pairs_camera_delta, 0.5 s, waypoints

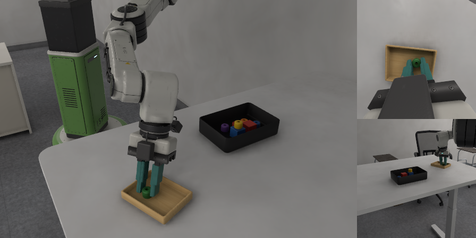R -68 155 716, -12 97 20, -93 -18 33, 23. Camera 516, 0 -87 -50

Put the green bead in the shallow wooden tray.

position x=+0 y=+2 z=+1 grip=+13
